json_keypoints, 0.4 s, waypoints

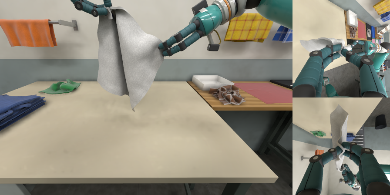R 566 -53 1052, 6 84 -54, -100 2 -8, 0, tips 0 -7 142, 12 9 144, -12 9 145. L 561 101 1151, 44 -60 -67, -13 -78 61, 0, tips 0 8 143, 12 -8 144, -12 -9 145. Base. Head 0 26. Camera 200 0 1074, 90 0 -44, 0 -100 0
{"right": {"points": [559.4, -153.8, 1116.7, 576.0, -53.0, 1053.0, 556.1, -52.7, 1051.5], "thumb": [0.0, -6.6, 142.3], "index": [11.5, 8.7, 144.3], "middle": [-11.5, 9.1, 144.6]}, "left": {"points": [508.1, 173.2, 1231.1, 559.8, 93.4, 1157.1, 562.5, 109.0, 1144.9], "thumb": [0.0, 7.6, 142.8], "index": [11.5, -7.9, 144.4], "middle": [-11.5, -8.6, 144.8]}, "base": [0.0, 0.0, 0.000], "head": [-0.001, 0.451]}

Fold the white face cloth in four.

{"right": {"points": [551.1, -154.0, 1156.9, 573.6, -68.6, 1075.0, 553.8, -68.3, 1072.3], "thumb": [0.0, 13.4, 130.1], "index": [11.5, -7.8, 136.1], "middle": [-11.5, -7.8, 136.5]}, "left": {"points": [514.7, 187.6, 1201.3, 559.3, 100.0, 1131.8, 560.4, 114.1, 1117.7], "thumb": [0.0, -13.6, 130.2], "index": [11.5, 9.4, 135.9], "middle": [-11.5, 8.2, 135.7]}, "base": [0.1, 0.2, 0.000]}
